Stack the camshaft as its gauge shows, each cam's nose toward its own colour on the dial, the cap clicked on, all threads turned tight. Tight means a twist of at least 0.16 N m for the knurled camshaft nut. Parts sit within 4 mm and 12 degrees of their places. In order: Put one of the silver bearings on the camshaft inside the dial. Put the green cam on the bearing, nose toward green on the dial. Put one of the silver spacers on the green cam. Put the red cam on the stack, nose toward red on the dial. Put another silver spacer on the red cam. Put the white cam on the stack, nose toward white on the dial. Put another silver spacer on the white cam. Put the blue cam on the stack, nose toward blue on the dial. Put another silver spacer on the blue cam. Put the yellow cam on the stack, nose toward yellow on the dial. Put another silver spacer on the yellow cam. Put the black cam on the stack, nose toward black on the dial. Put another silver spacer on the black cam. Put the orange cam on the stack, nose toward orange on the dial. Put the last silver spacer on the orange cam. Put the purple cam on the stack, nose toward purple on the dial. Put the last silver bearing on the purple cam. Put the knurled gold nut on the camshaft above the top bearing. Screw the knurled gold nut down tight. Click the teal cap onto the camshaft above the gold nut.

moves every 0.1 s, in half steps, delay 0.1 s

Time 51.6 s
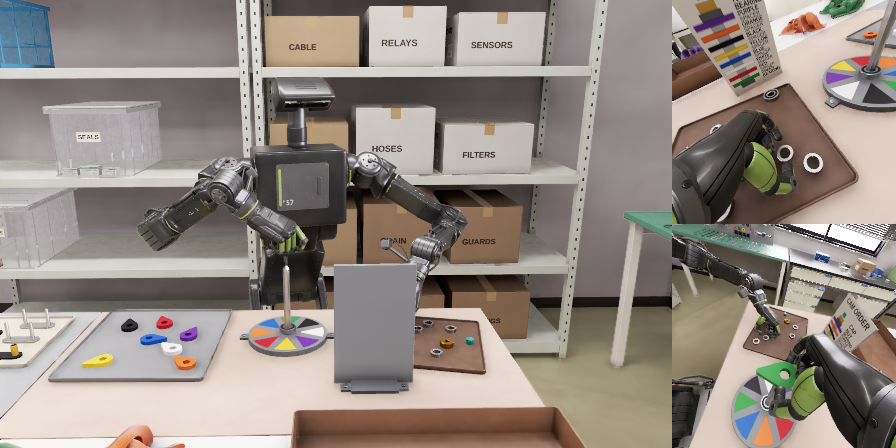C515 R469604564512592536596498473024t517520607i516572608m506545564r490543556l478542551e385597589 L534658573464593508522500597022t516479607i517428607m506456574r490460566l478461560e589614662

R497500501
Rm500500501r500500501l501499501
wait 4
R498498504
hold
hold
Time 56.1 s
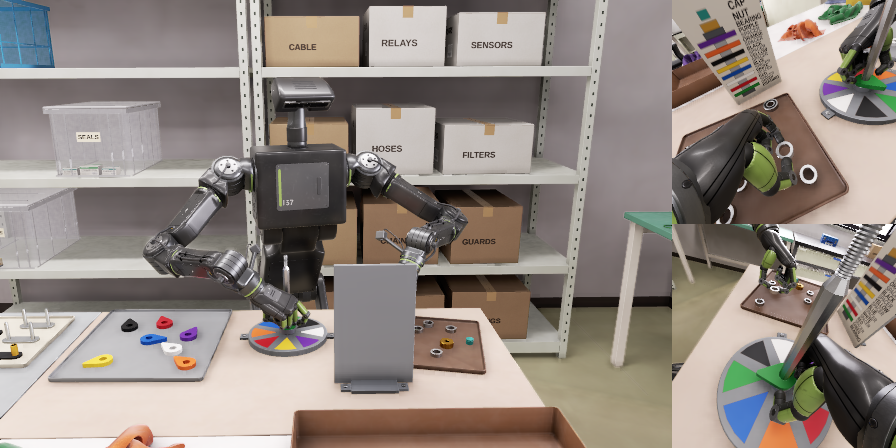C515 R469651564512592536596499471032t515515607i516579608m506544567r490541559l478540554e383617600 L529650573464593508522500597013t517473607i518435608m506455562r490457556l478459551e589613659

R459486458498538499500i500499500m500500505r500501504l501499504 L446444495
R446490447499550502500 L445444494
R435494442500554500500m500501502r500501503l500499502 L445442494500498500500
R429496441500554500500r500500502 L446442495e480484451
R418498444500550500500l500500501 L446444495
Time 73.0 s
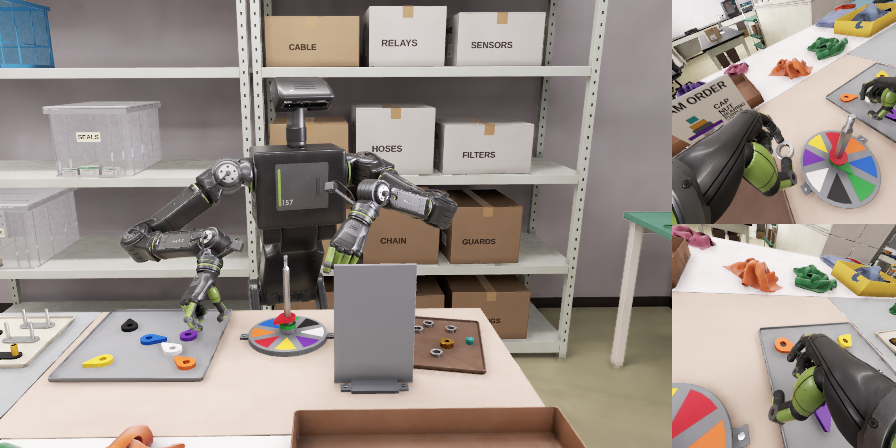C515 R420648548528592474433499426031t516515607i516578608m506543574r490540566l479539560e361617623 L493612556464593509524500597012t517473606i518435608m506455563r490457556l478458551e570593622

R436504485500556500500 L433460524500494500500
R438508486499554502500 L431472525500496500500
R443516489499552502500 L432482523500496500500
R461530493500536500500 L440492521500496500500
R481540497502518501500 L455498517500496500500
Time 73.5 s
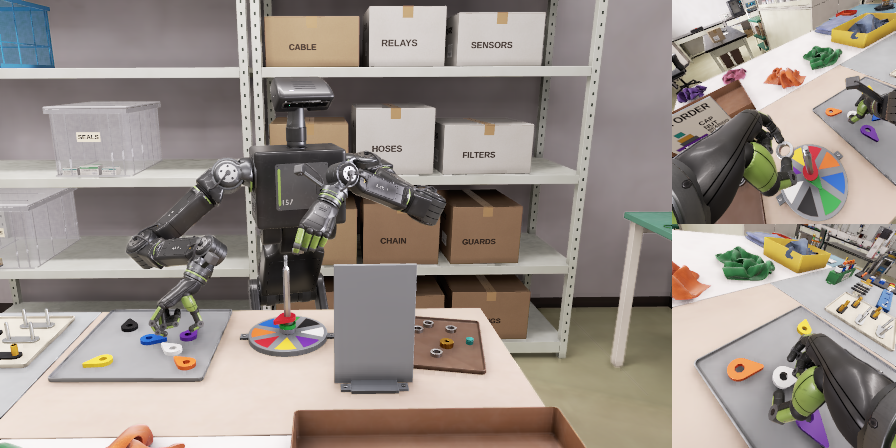C515 R403652544513592464406500467031t516515607i516578608m506543574r490540566l479539560e366622622 L475605561464593507519500598012t517473606i518435608m506455563r490457556l478458551e559589614

R494530499501508503500 L474502511
R500512500499502502500 L492504507
R504502502
hold
L502498501
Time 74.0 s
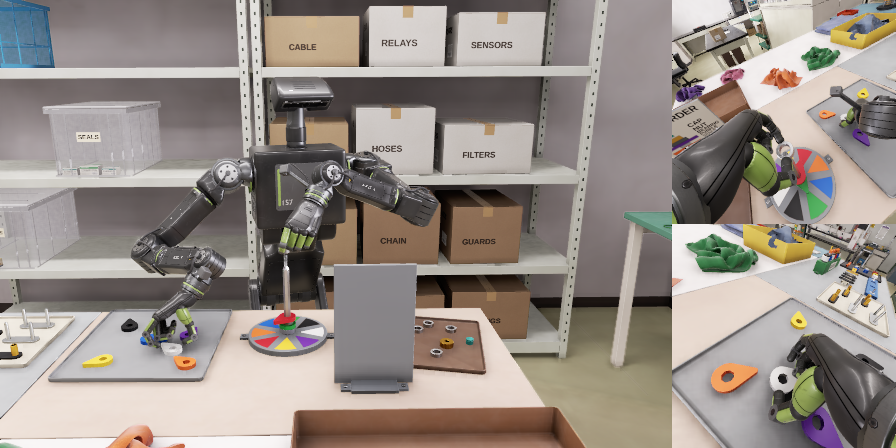C515 R401658543510593464404500472031t516515607i516578608m506543574r490540566l479539560e367624622 L470606563463593507518500598012t517473606i518435608m506455563r490457556l478458551e557589613

hold
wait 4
L503498504
R504496502
hold
L504498502
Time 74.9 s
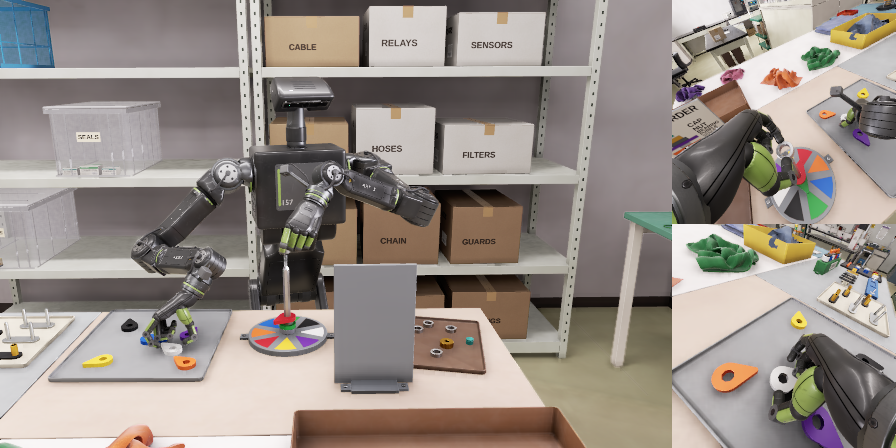C515 R401658543510593464404500472031t516515607i516578608m506543574r490540566l479539560e367624622 L470606563463593507518500598012t517473606i518435608m506455563r490457556l478458551e557589613

hold
hold
R501504503 L503504504
R500510504e496498500 L503510504
R500514504 L504518502498500499500
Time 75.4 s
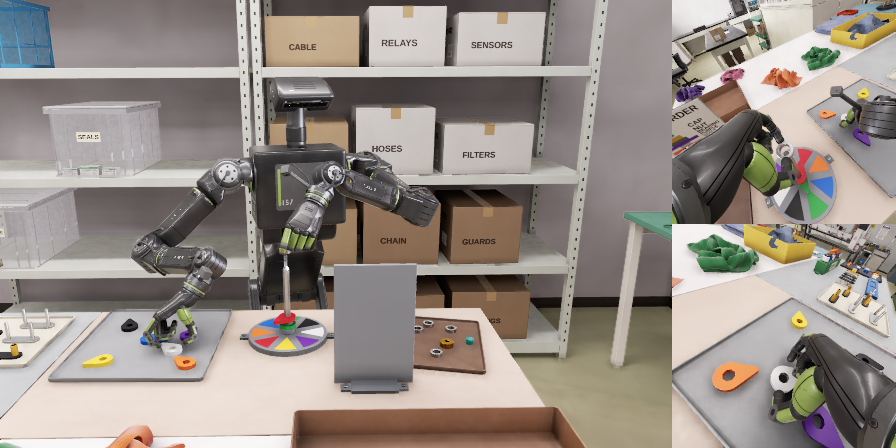C515 R402658543510593464404500472031t516515607i516578608m506543574r490540566l479539560e367624622 L470606563463593507518500598012t517473606i518435608m506455563r490457556l478458551e557590613

R499512502t500504499i501494500 L502524501
R501510503t501512499i501489500 L501526503
R502506501 L500528504e504510505
Rt500501499i500499499l500500499 L501528503
Rt500503498i501496497m500500498r500501498l500500498 L502526501
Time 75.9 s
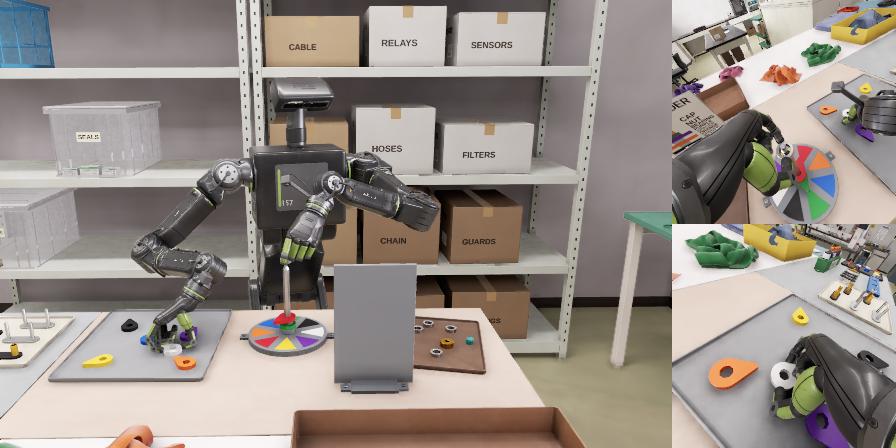C515 R401661543510593464404499472023t517520607i516573608m506543574r490540566l479539560e367625622 L470613563464593506518500598012t517473606i518435608m506455563r490457556l478458551e558593615

Rt500507497i502492496m500500497r500500497l500500497 L502528501
Rt500508498i501492497m500500497r500500497l501500497 L502532501
R503504504t500509498i501492498m500500497r500500497 L501544503
Rm500500497r500500497l501501498 L500550504
Rm500500497r500500497l500500498 L500554504
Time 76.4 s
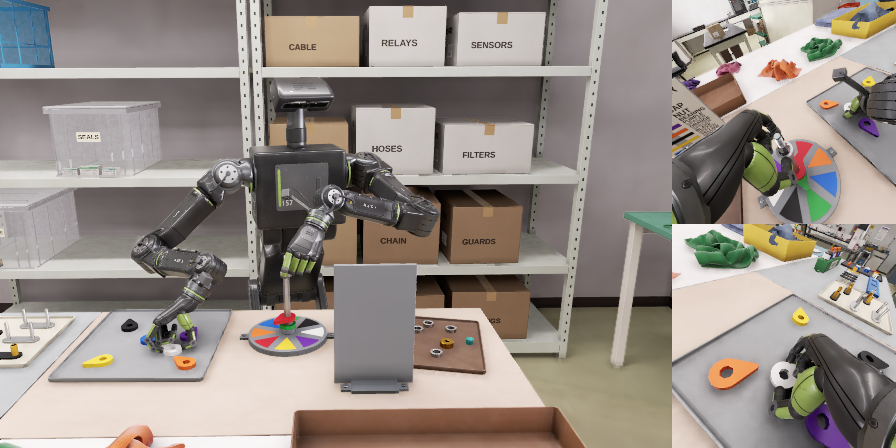C515 R401661543510593464404499472024t517520606i517572607m506543571r490540563l479539556e367625622 L470622563464593506518500598012t517472606i518435608m506455563r490457556l478458551e559598616

Rm500500497l500500498 L503556504
Rt499508498m500500497r500500497l500500498 L503558504
L501556503
Rm500500497r500501497l500501498 L501554503e500524513
L500552504e501522512
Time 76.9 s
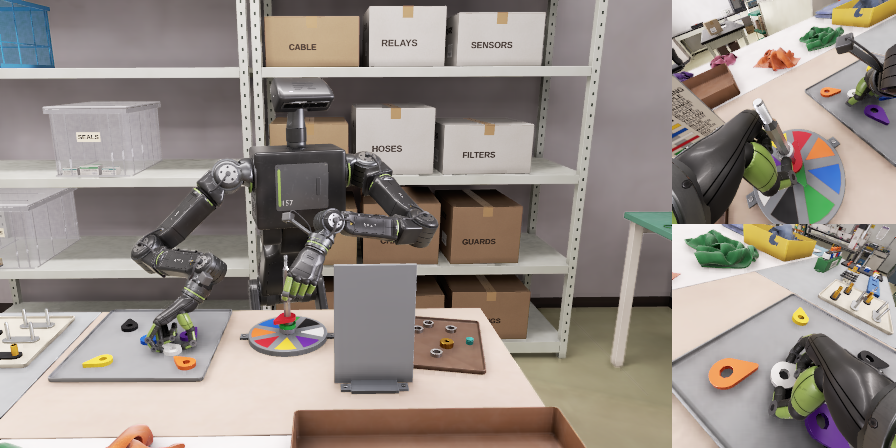C515 R401661543510593464404499472023t517520607i517573607m506543566r490540559l479540553e367624622 L470640563464593507518500598012t517472606i518434608m506455563r490457556l478458551e559608621

L500538504
Ri501491497m500501499r500501499l500501499 L503526504t501493497
L501514503
L501508503
Rm500501499r499501499l500501499 L501502503
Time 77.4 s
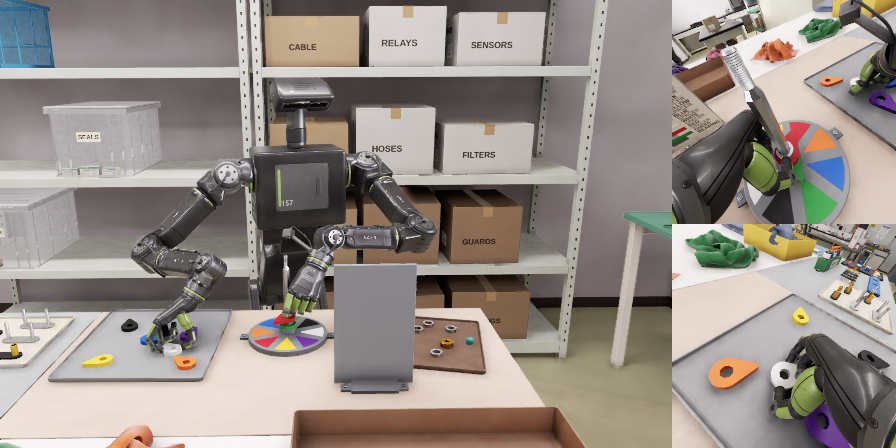C515 R401661543510593464404500472024t517520607i517573607m506544563r490542557l478541552e367625622 L471648563464593506518500598012t517472606i518434608m506455563r490457556l478458551e559611622

hold
hold
R501490503 Lt500497499i500505498
R503476504 L501498503t499500500i500501500
R507458504500494500500 L501496503t500502500i500498500
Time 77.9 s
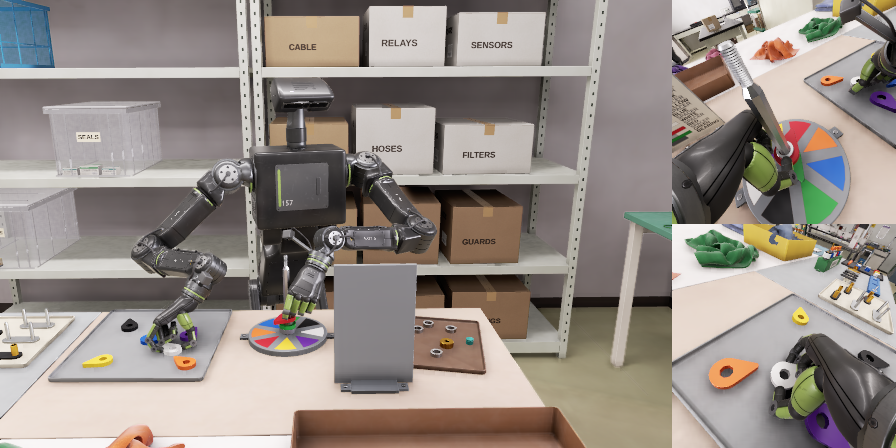C515 R401661544510593464404500472024t517520607i517573607m506545562r490542556l478542551e367625622 L471648563464593506518500598012t518472606i518434608m506455563r490457556l478458551e559611622

R513450505500484500500 L501494503t499505500i500496500
R525448508500468500500 L503486504t499507500i499493499m500501503r500501502l500501501
R538452513500454500500 L505476503t499505500i499494499m500500506r500503503l501502505
R545454514500446500500e464458508 L523474499i500497500m500500506r500501505l500502503
R545454512500444500500e462454508 L545478492m500500506r500501503l501502506
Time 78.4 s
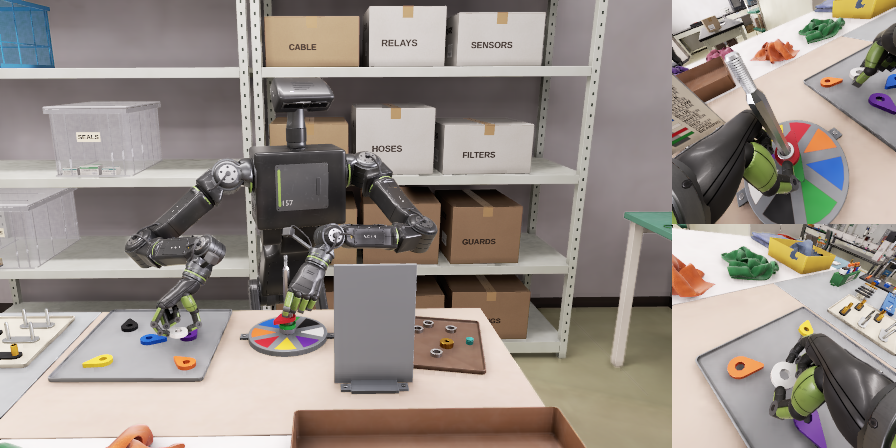C515 R407649545518593467413500452024t516520607i517573607m506545562r490542556l478542551e363619622 L471646563464593506518500598022t517479606i517428608m506456566r490458557l478459552e559610622

R545454512500444500500 L571484485500498500500i500501500m500501505r500499505
R547454513501442498500 L589494481500496500500m500501504r500501505l501501504
R549452514499442497500 L598500476499494502500m500500503r500501505
R546452515498442499500 L596506475499492502500l500500501
R545452512500444500500 L594508474500492500500l500500501
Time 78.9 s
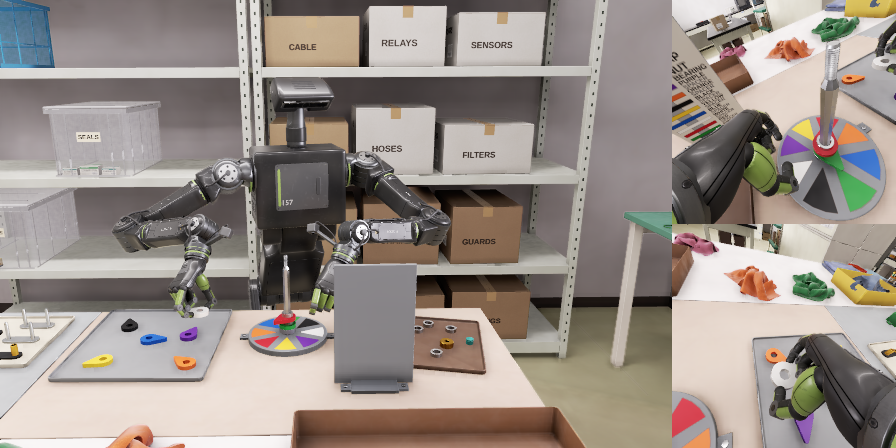C515 R420637549532593481449500414024t516520607i517573607m506545562r490542556l478542551e355608624 L490643558464593505515500599022t517479606i517428608m506457573r490460565l479461559e571607628

R545452512500444500500 L595508473500492500500e538484526
R547454513501444498500 L595510473500492500500
R547454513501442498500 L595508473500492500500
R547452513500442500500 L597508474500492500500
R547454513500442500500 L595508473500492500500
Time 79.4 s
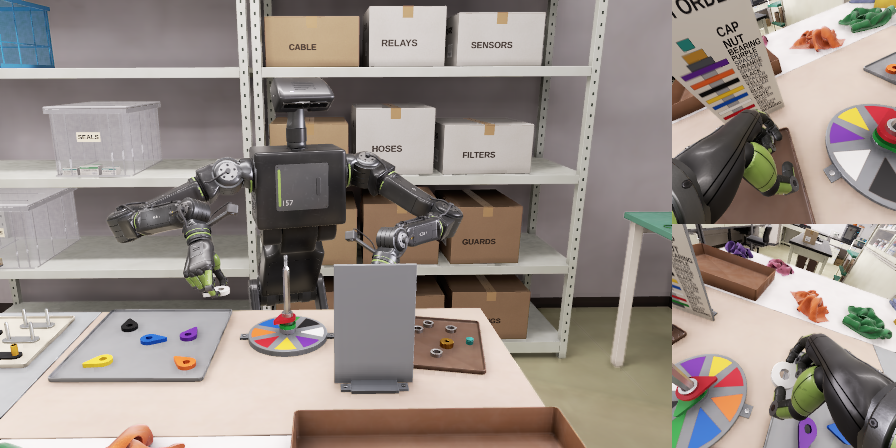C515 R432625553538593500500500400024t516520607i517573607m506545562r490542556l478542551e353601621 L515646551463593503508500600022t517479606i517428608m506456574r490460566l478461560e580604636

R547454513500442500500 L595508473500492500500
R547454513500444500500 L595508473500492500500
R549454514501444498500 L595508473498492499500
R548454516501442498500 L594510474498492499500
R546456515498442499500 L592512475500492500500
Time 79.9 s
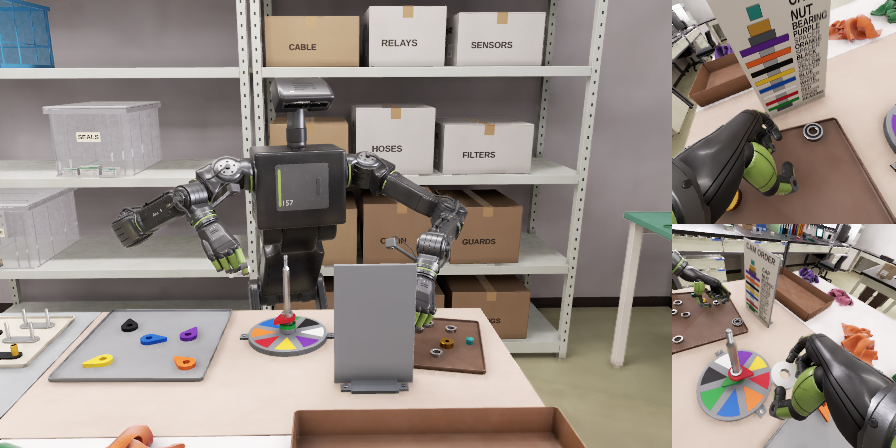C515 R446612557532592521556499417024t516520607i517573607m506545562r490542556l478542551e364603607 L544649543463593500500500600022t517479606i517428608m506456574r490460566l478461560e584602640

R545456512498442499500 L587518475500492500500e494496490
R541466512500444500500 L561532482
R535476511500444500500 L531540491498496499500
R528486510500444500500 L512532499
R522492509500444500500 L502512501
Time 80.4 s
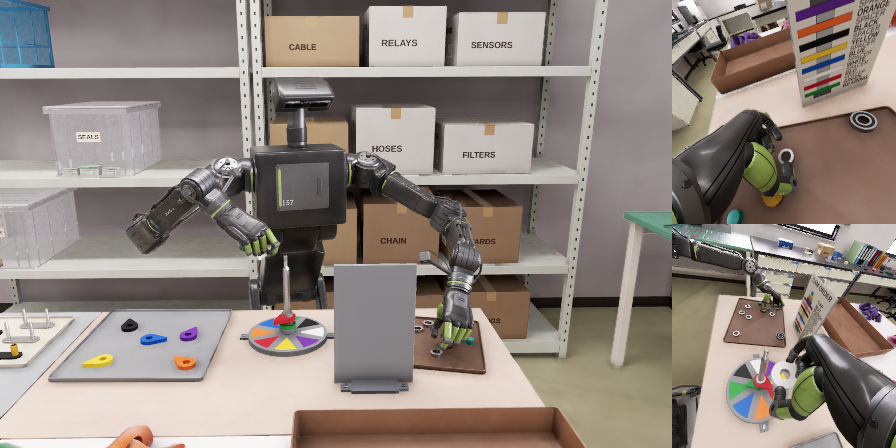C515 R456604560519593533588499453024t516520607i517573607m506545562r490542556l478542551e376601595 L560656538463593498495500600022t517479606i517428608m506456574r490460566l478461560e583603638

R520496508500444500500
R520498508500442500500
R520500508500444500500e557476469 L499498502
R519500507498444499500e544460471
R519498507498442499500e542446472
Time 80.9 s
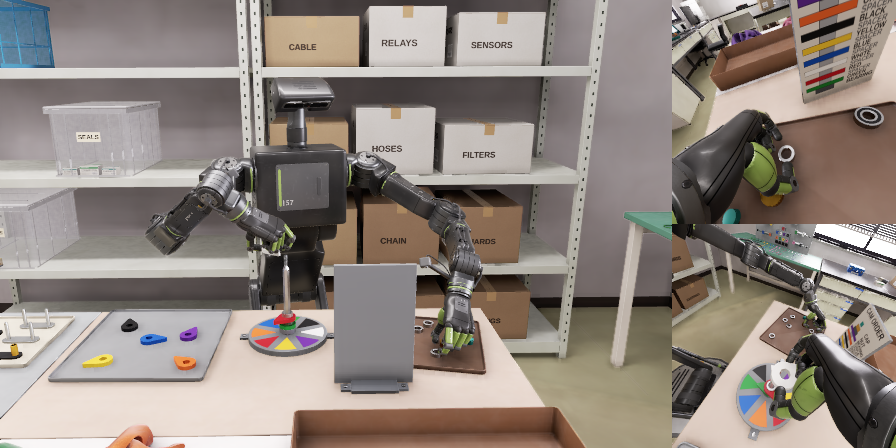C515 R461603562500592538600499504024t516520607i517573607m506545562r490542556l478542551e392598586 L560658538463593498495500600022t517479606i517428608m506456574r490460566l478461560e582604638

R519498507500444500500e545442474
R519498507500444500500e550442477
R519500507500444500500e556442479
R519498507500444500500e559446486
R518498509498446499500e560448488
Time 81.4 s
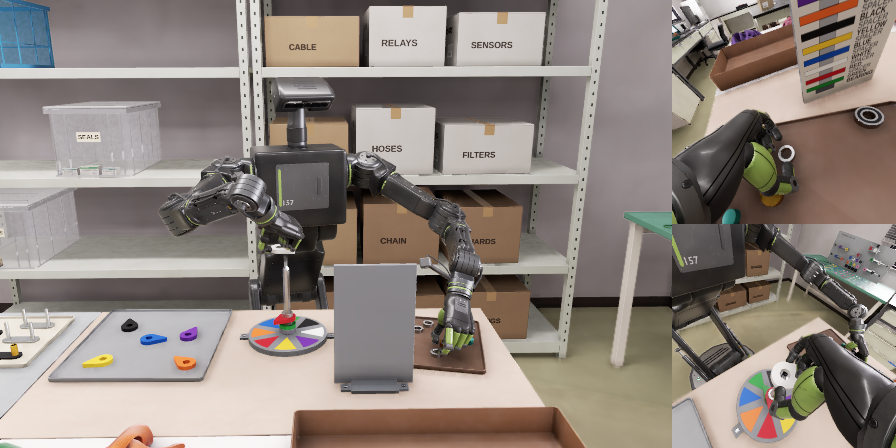C515 R466603563481593532584499554024t516520607i517573607m506545562r490542556l478542551e404583580 L560658538463593498495500600022t517479606i517428608m506456574r490460566l478461560e582605638

R514500507498454499500e553454494 Le497498496
R510500507500464500500e542456497 Le498500495
R504502505500478500500e524468501
R501502503
hold
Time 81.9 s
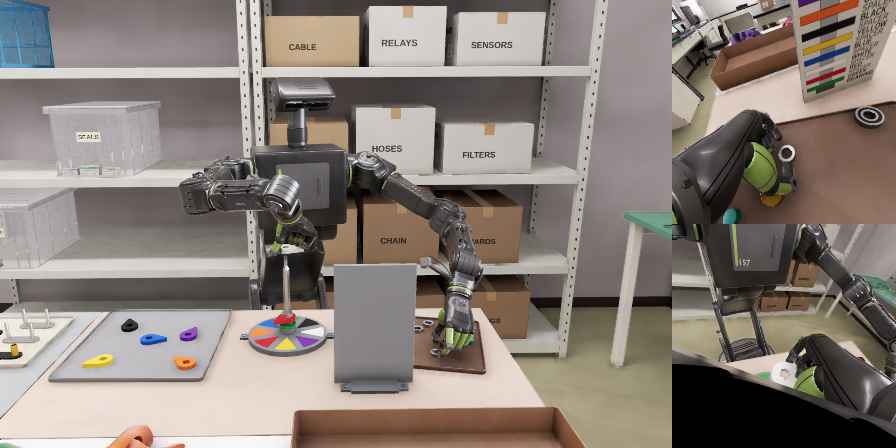C515 R469604564470593522558499581024t516520607i517573607m506545562r490542556l478542551e416571578 L560658538463593498495500600022t517479606i517428608m506456574r490460566l478461560e582604638

R496502503
hold
hold
hold
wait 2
R495500502 L496496503
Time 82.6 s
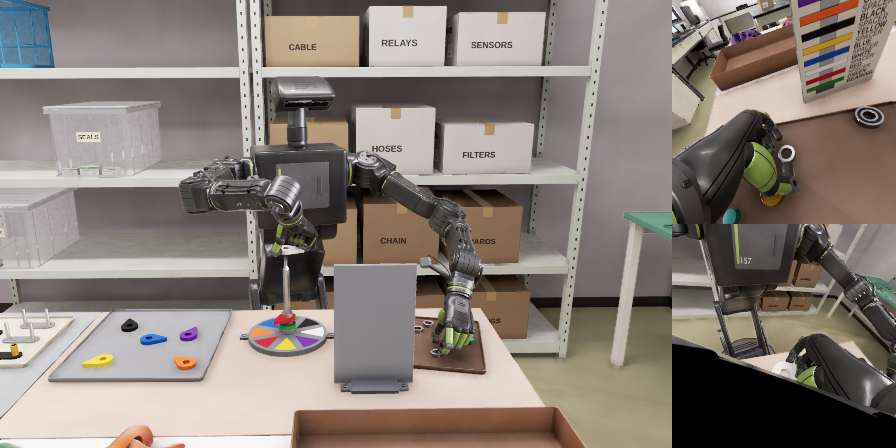C515 R469604564470593522558499582024t516520607i517573607m506545562r490542556l478542551e416571578 L560658538463593498495500600022t517479606i517428608m506456574r490460566l478461560e582604638

L495496502
hold
hold
hold
R498504504
R498510504
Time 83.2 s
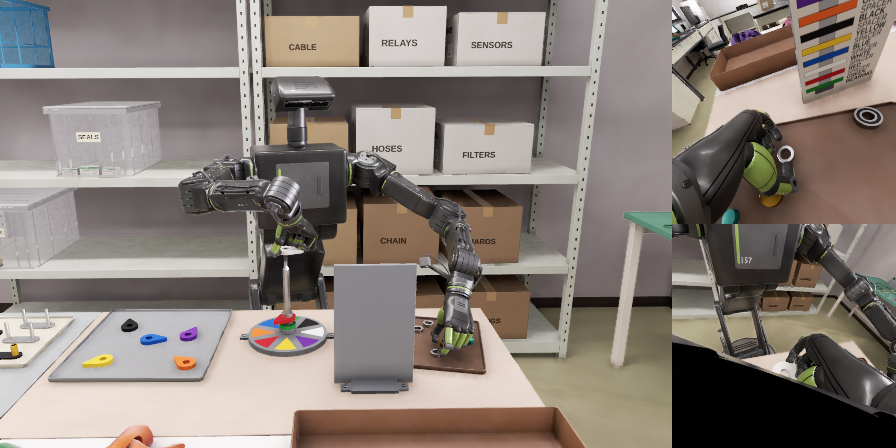C515 R469605564470593522558499581024t516520607i517573607m506545562r490542556l478542551e415571578 L560658538463593498495500600022t517479606i517428608m506456574r490460566l478461560e582604638

R498516504501500498500
R498518504
R496518503
R496518503
R497518501
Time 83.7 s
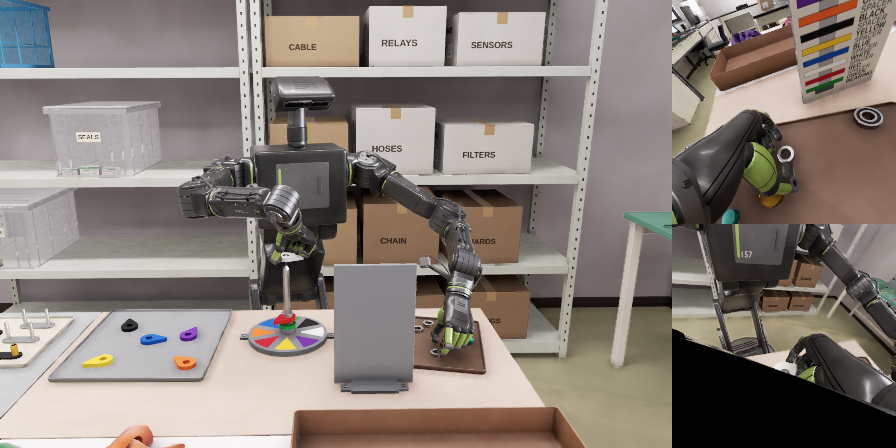C515 R469609564471593523558498581024t516520607i517573607m506545562r490542556l478542551e415574578 L560658538463593498495500600022t517479606i517428608m506456574r490460566l478461560e582604638

R499516502
hold
hold
hold
R496506503e500496500 L499504502
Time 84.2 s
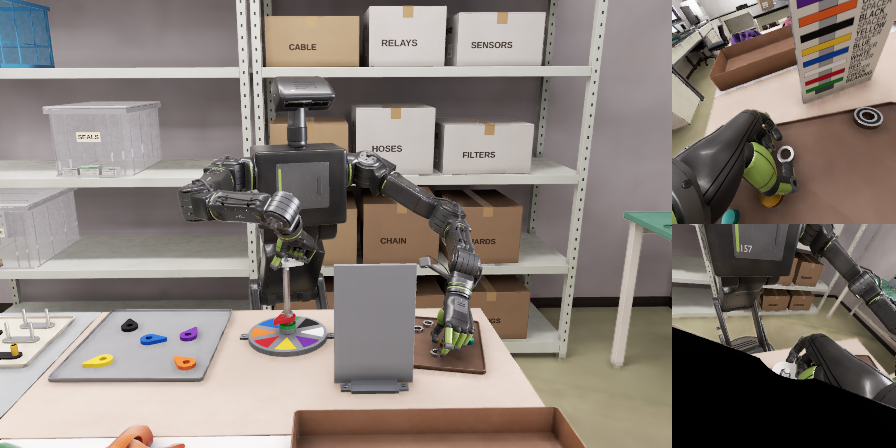C515 R469612564471593523558498581024t516520607i517573607m506545562r490542556l478542551e415576578 L560658538463593498495500600022t517479606i517428608m506456574r490460566l478461560e582604638

R496516503 L501510503
R497524501 L498514504
R497528501 L499512502500502500500t501494500i501506500
R498538504 L499512502t501488500i501512500
R498544504 L499506502i501512500
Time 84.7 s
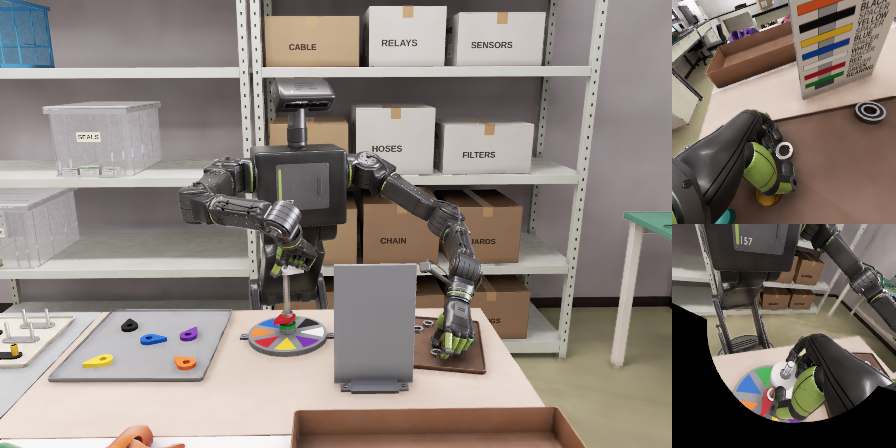C515 R469618564471593523558498581024t516520607i517573607m506545562r490542556l478542551e414577578 L560662538463593498496500600018t517477606i517431608m506456574r490460566l478461560e581606638

R498550504 Lt500493500i500505500
R498554504 Lt500502499i501502498r500500499
R498556504 Lt500499497i501505496m500500497r500500497l501499498
R498554504e511524501 Lt500496496i502509495
R498554504e510520503 Li501507497m500500497r500500497l501499497
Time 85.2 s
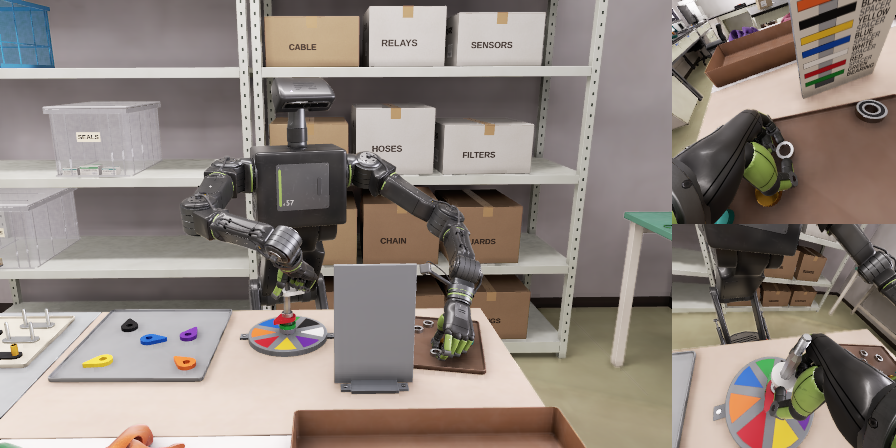C515 R469634564471593523558498581024t516520607i517573607m506545562r490542556l478542551e415586579 L560662538463593498496500600013t517474606i518435607m506456572r490460564l479461558e581606638

R498550504 Lt500492498i501509497m500500497r500500497l501500497
R498538504 Lm500500497r500500497
R498522504 Lm500500497r500500497l500500498
R498512504 Li502510496m500500497r500500497l500500498
R498508504
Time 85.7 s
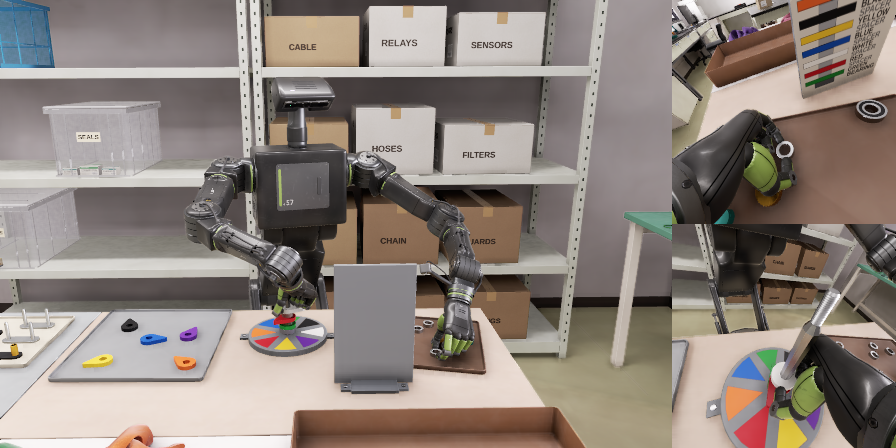C515 R469643564471593523558498581024t516520607i517572607m506545562r490542556l478542551e416589579 L560662538463593498496500600012t517473607i517435608m506456568r490460560l479460555e581606638

Lm500500497r500499497l500499498
hold
Lm500500497l500499498
hold
Rt500506498i501494498 Lm500499498r499499499l500499499
Rt500502500i500498500 L497490501
R498498504t500499500i500501500 L496478503
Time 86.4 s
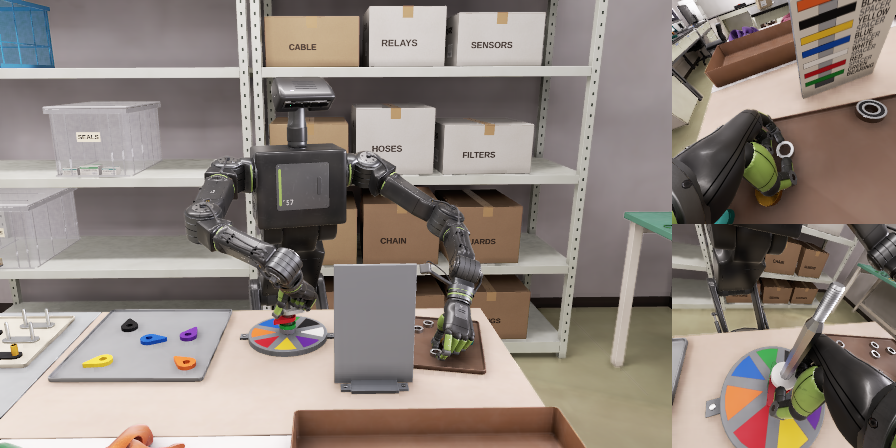C515 R469644564471593523558498581024t516520607i517573607m506545562r490542556l478542551e416590579 L560662538463593498496500600012t517473607i518435608m506456563r490459557l478459552e581606638

R498496504t498497500i499503500 L494468503r500498499
R498494504t498495501i499505500 L488462505
R498486504 L478460507
R498480499500502500500t501497501 L470458509500502500500
R503476490500512500500t501500500m500499505r500500503l501498503 L457458514500504500500
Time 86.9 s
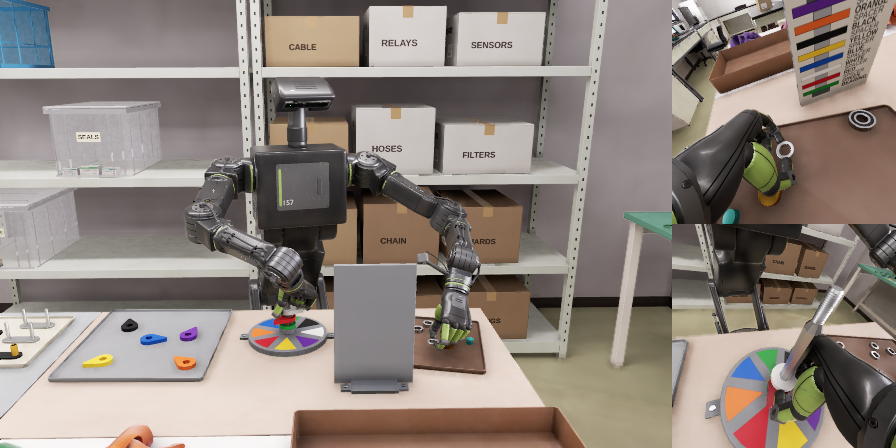C515 R469643564471593523558498581031t514515608i516577607m506545562r490542556l478542551e416590579 L558655539463593498496500600013t517473607i518435608m506455563r490457556l478458551e583603639

R507478481500524500500m500498507r500499504l501497504 L444456516500504500500
R513484471500536500500m500499508r500500505l500498504 L436456519502504501500
R516492465500548500500m500500506r500500504l501498504 L438456520500504500500
R506496467500554500500t501500500m500500505r500500504e475500501 L438456520500504500500
R486498475500554500500r500500502l501499503e446500504 L438456520500504500500
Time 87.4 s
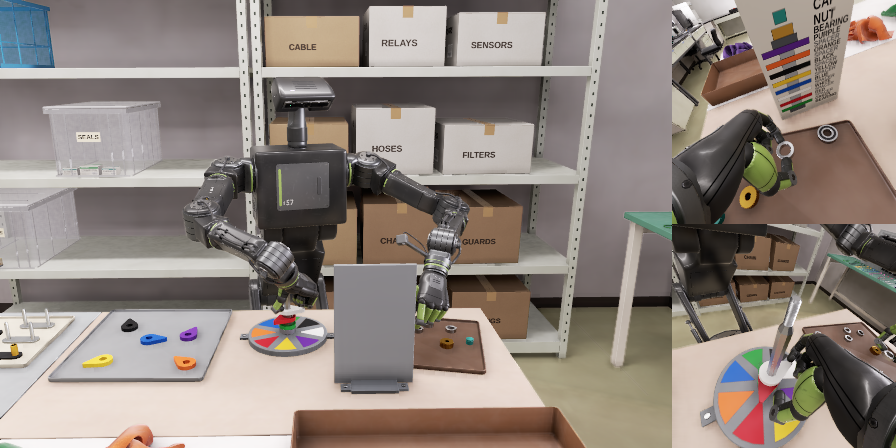C515 R472639558477593530577498564031t515515608i516578607m506544571r490542561l478539555e415589579 L544644542463593499499500600013t517473607i518435608m506455563r490457556l478458551e585600639

R459500488498554499500r500500502e409502511 L435456521500506500500
R436506498498554499500r500500502e384504524 L434456520500506500500
R421508504500554500500l500500501 L435458521
R421506504500554500500r500499501 L436456519502504501500
R423506505500554500500r500499501l500501501 L438456520502506501500e486480475
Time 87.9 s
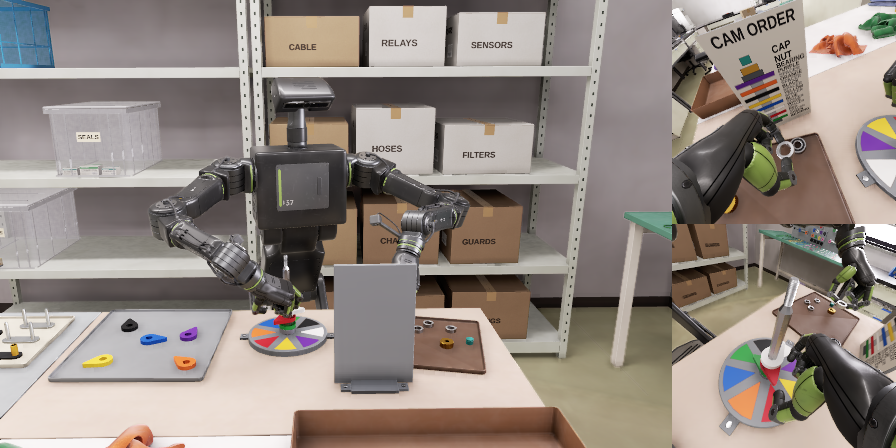C515 R461640555495593537598498518031t516515608i516578607m506543574r490541565l479538558e390589584 L527633547463593501502500600013t517473607i518435608m506455563r490457556l478458551e584597637

R425506506500554500500 L438456520500506500500
R425508506500554500500 L438456520
R423508505498554499500 L440458521500504500500
R423508505500554500500 L440458521500506500500
R425508506500554500500 L441456519
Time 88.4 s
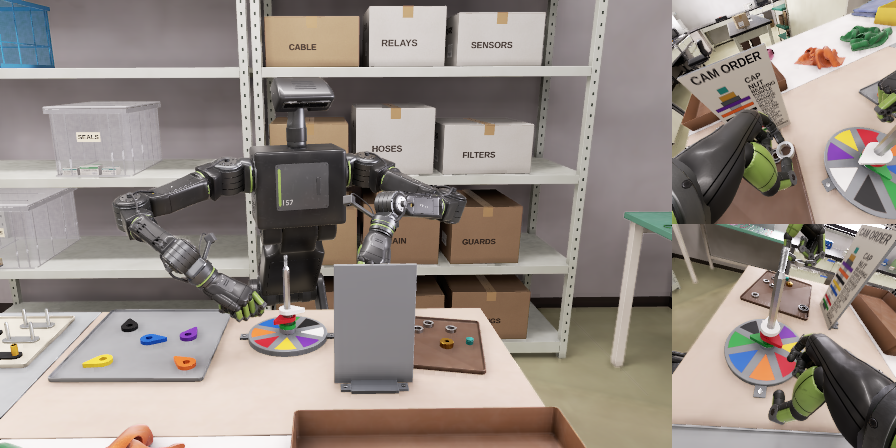C515 R441642556514593535595498468031t516515608i516578607m506543574r490540566l478539559e363587601 L510622552463593503507500600013t517473607i518435608m506455563r490457556l478458551e580592630

R425506506500554500500 L441456519500504500500
R427506507499554502500 L441456519500504500500
R427508505499554502500 L440458521500506500500
R427508507500554500500 L440460521e468474470
R425506506500554500500 L437468522501504503500
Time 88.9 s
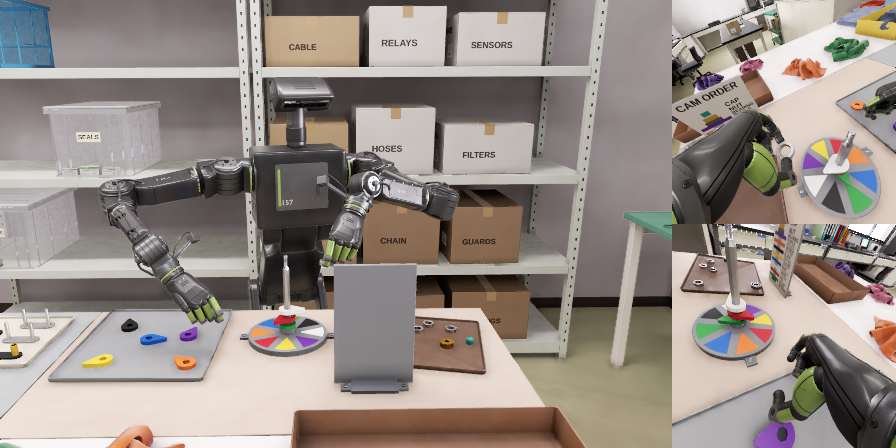C515 R419645556531592523563498422031t516515608i516578607m506543574r490540566l478539559e346580625 L492609557464593504511500599013t517473607i518435608m506455563r490457556l478458551e571586621

R425508506500554500500 L434474522499506502500
R427508505500554500500 L437482522500506500500t501493497
R427508507502554501500 L440488521500506500500
R427506507502554501500 L448496518500504500500
R428506508500554500500e490486542 L459500515500504500500
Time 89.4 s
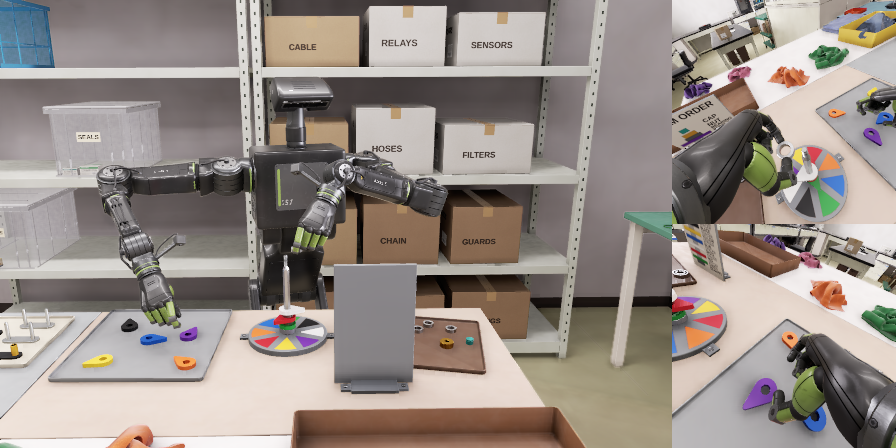C515 R399648557538592506517499401031t516515608i516578607m506543574r490540566l478539559e341573639 L474604562463593506516500599013t518473607i518435608m506455563r490457556l478458551e561583614

R434510506499552502500e492494537 L478502509e486502493
R439516505499548502500 L493504505e495498497
R458528503500532500500
R480540503500516500500
R495532502 L502500501
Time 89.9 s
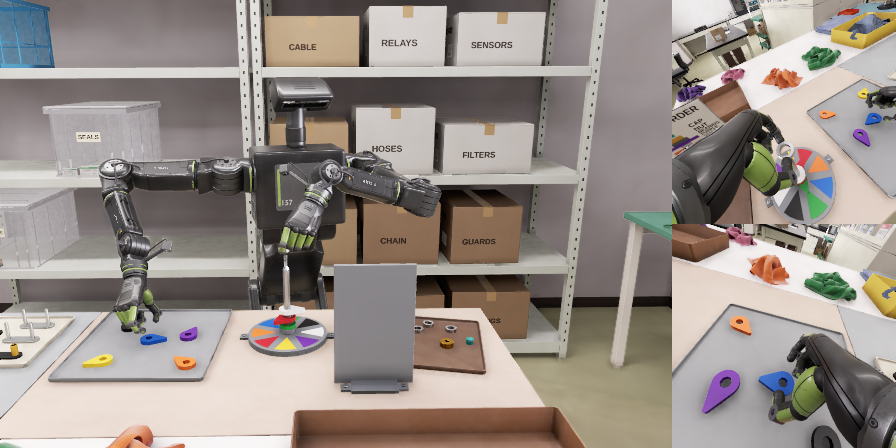C515 R384653557537592492480499402031t516515608i516578607m506543574r490540566l478539559e340572645 L470605563464593507517500598013t518473607i518435608m506455563r490457556l478458551e559583613

R497512501
hold
R504498502
hold
R502498501500502500500
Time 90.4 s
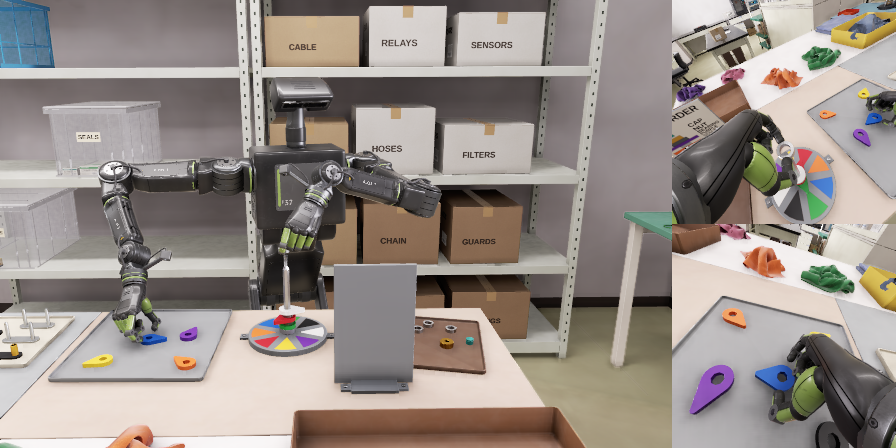C515 R383657557537592491477499403031t516515608i516578607m506543574r490540566l478539559e340574643 L470605563464593507517500598013t518473607i518435608m506455563r490457556l478458551e559583613

hold
hold
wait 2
R504496502 L503498504
L504498505
R504496502
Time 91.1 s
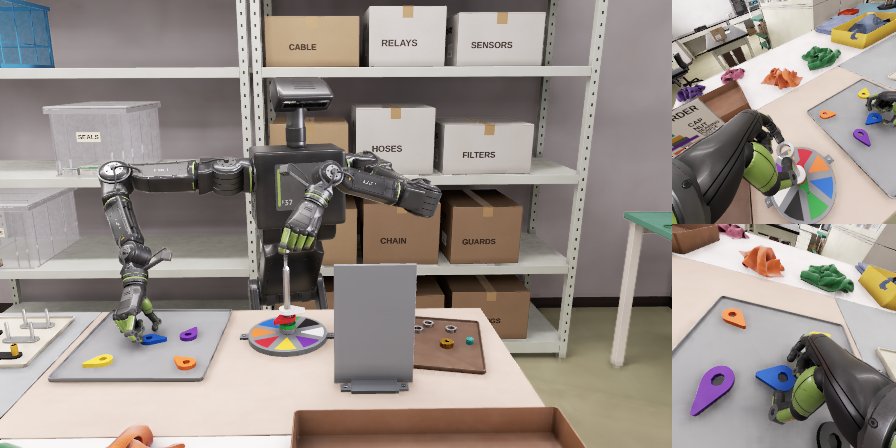C515 R383657557537592490476499403031t516515608i516578607m506543574r490540566l478539559e340574643 L470605563464593507517500598013t518473607i518435608m506455563r490457556l478458551e559583613

hold
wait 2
R501504503500498500500 L502504501
R501510503 L504512502
R501514503 L504520502
R502514501t500504499i501494500 L501524503
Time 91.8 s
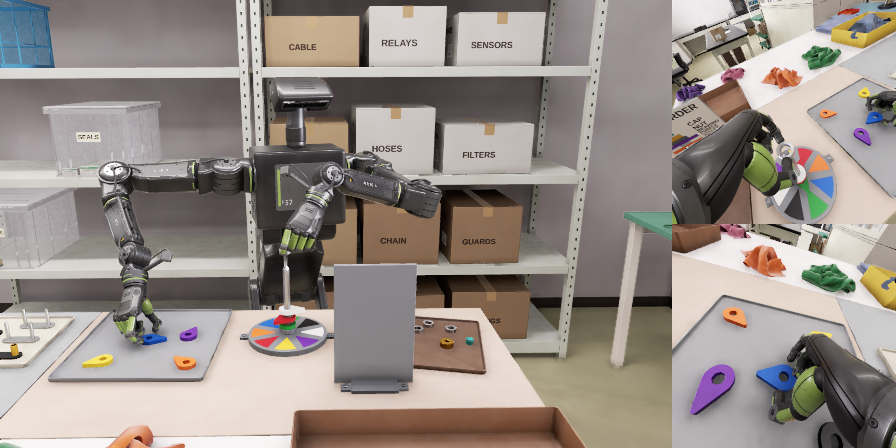C515 R384659557537592491477500403031t516515608i516578607m506543574r490540566l478539559e340574642 L470607563464593507517500598013t518473607i518435608m506455563r490457556l478458551e560584614

R502510501t501512499i501489500 L501528503
R501506503t501511499 L503528504
Rt500501500i500499500 L503528504
Rt499501499i500497498 L501528503
Rt499504498i501494497m500500497r500500497l501500497 L500530500
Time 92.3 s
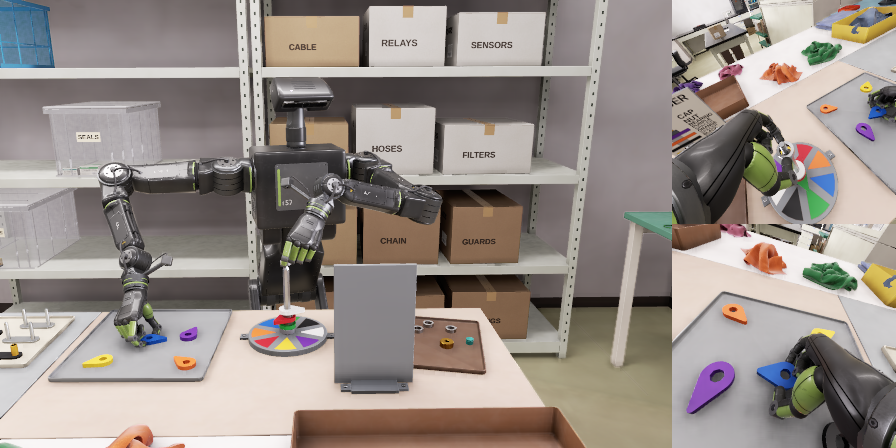C515 R384661557537592491477499403024t517520607i516573608m506543574r490540566l478539559e340575641 L470615563464593507517500598013t518473607i518435608m506455563r490457556l478458551e560590615

R501502503t499508498i501491497 L502534501
Rm500500497r500500497 L500546504
Rm500500497r500500497l501500498 L500552504
Rm500500497l501501498 L500556504e502528510
Rm500500497r500500497l500500498 L500560504e502528510
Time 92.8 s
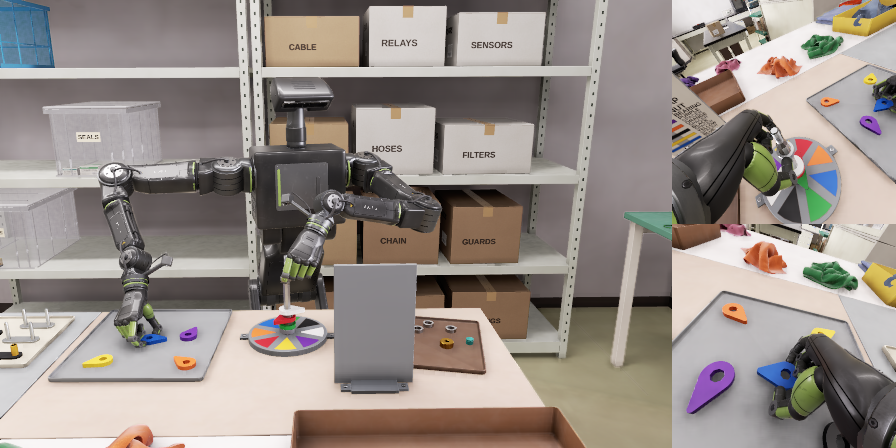C515 R384661557537592491477500403023t517520606i517572607m506543570r490540562l479539556e340575641 L470626563464593507517500599012t518473607i518435608m506455563r490457556l478458551e560595616

Rm500500497r500500497l500500498 L500558504e499532511
L500556504e499530511
Rm500500497r500501497l500501498 L500542504
L500526504
L500514504
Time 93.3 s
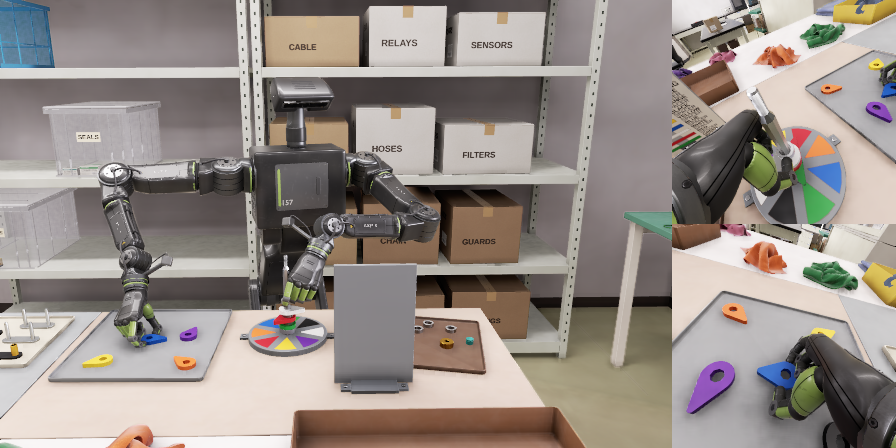C515 R384661557537592491477500403023t517520606i517572607m506543566r490540559l479540553e340575641 L471640563464593506517500599012t518473607i518435608m506455563r490457556l478458551e560602619

Rm500501498r500501499l500501499 L500510504
hold
L500502504
Rm500501499r500501499l500501499
hold
R501500503 Lt501495498i501508497
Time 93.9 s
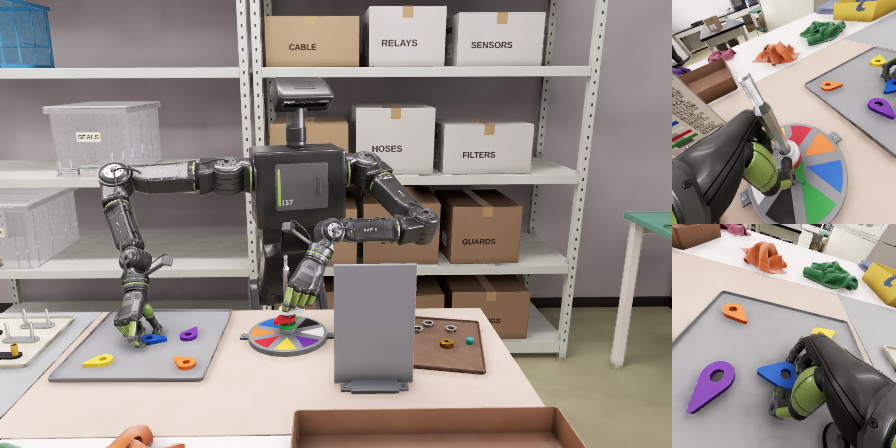C515 R384661557537592491477500403024t517520606i517572607m506545563r490542556l478542551e340575641 L471643563464593506517500599012t518473607i518435608m506455563r490457556l478458551e560604619

R499490502 L500498504t500498499i500503499
R501476503 Lt500501500i500499500
R508460502497494501500t500506499i501492498r499501500 L500494504t499504501i500497500
R516450504497488501500t500503499i501495499 L501492503t499506501i500495500
R534450504500476500500i501496499m500500501 L501484503t499507500i499493499m500501505r500502504l501502502
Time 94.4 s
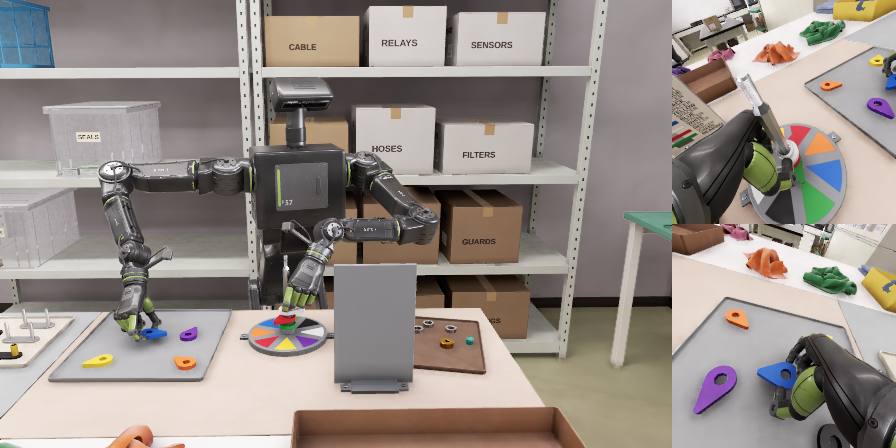C515 R384656557537592491480499402024t516520607i517572607m506545562r490543556l478542551e340574643 L470643563464593507517500599016t517475607i517432609m506455563r490457556l478458551e560604619

R552454504500462500500r500500501l501499501 L506478501t499503499m500501506l501502503
R565452504500452500500 L525476495i500498499m500500506r500502507l501502506
R572448504500448500500m500499501 L549478492m500500506r500500504l500501505
R576444505500444500500 L575486494499498502500t500499500i500501500m500500505r500500502
R578444506500444500500i500495498 L593498499499496502500m500501504r500500502l500500502
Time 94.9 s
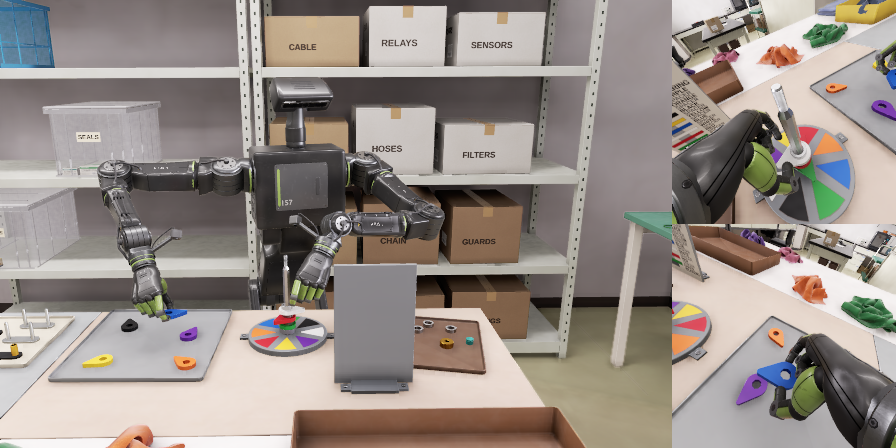C515 R400643558537593506518499402024t516520607i517573608m506545564r490543557l478541552e340572641 L477638562464593506517500599022t516479607i517427607m506456571r490459563l479461557e564601620

R575446507501444498500t500504499i500494498 L600508507500494500500r500500502l500500502e566488547
R573446506501444498500t500502499i500495498 L601514509500492500500m500500501
R573446506498444499500 L600516511500492500500m500500501r500500502
R574448505498446499500 L599518513500492500500
R576448505500446500500e534510425 L599516513500492500500r500501501
